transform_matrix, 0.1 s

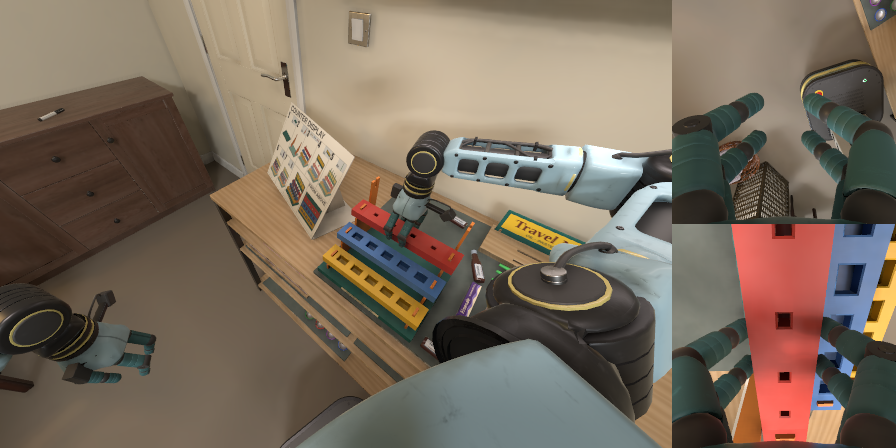R 356 -403 159, 1 1 -100, -27 96 1, 47, tips 18 -31 130, 19 32 131, -19 32 131, -19 -32 131. L 425 219 107, -1 1 -100, -33 -94 -1, 31, tips 19 23 131, 19 -24 131, -19 -24 131, -19 24 131. Base. Head -33 48. Camera 119 -44 626, 56 -37 -74, -55 -83 0
right matrix: -0.964 -0.266 0.006 0.356 -0.266 0.964 0.012 -0.403 -0.009 0.010 -1.000 0.159; gripper: 0.047; thumb: 0.018 -0.031 0.130; index: 0.019 0.032 0.131; middle: -0.019 0.032 0.131; ring: -0.019 -0.032 0.131
left matrix: 0.944 -0.330 -0.010 0.425 -0.330 -0.944 0.012 0.219 -0.014 -0.008 -1.000 0.107; gripper: 0.031; thumb: 0.019 0.023 0.131; index: 0.019 -0.024 0.131; middle: -0.019 -0.024 0.131; ring: -0.019 0.024 0.131
base: 0.000 0.000 0.000
head: -0.583 0.837

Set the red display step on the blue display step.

right matrix: -0.964 -0.266 0.006 0.356 -0.266 0.964 0.012 -0.403 -0.010 0.010 -1.000 0.158; gripper: 0.035; thumb: 0.018 -0.032 0.130; index: 0.019 0.033 0.131; middle: -0.019 0.033 0.131; ring: -0.019 -0.033 0.131
left matrix: 0.944 -0.330 -0.010 0.425 -0.330 -0.944 0.012 0.219 -0.013 -0.007 -1.000 0.107; middle: -0.019 -0.023 0.131
